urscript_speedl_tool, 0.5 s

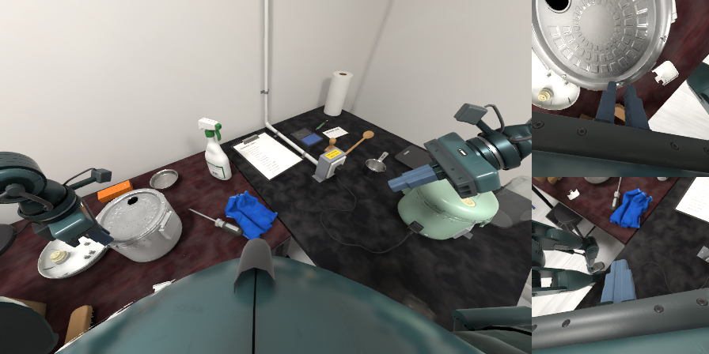R 274 284 239, -70 71 8, 13 1 99, 0. L -379 401 178, -1 100 1, 77 1 -64, 13. Base. Head -2 47. Camera 579, 0 74 68, 100 0 0

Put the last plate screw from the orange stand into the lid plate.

speedl(in_tool([0.000, 0.000, 0.000, 0.00, 0.00, 0.00]), a=5) # right
rq_move(248) # right
speedl(in_tool([0.001, 0.000, 0.002, 0.00, 0.00, 0.00]), a=5) # left
rq_move(224) # left
set_base([0.000, 0.000, 0.000])
set_head([0.00, 0.00])
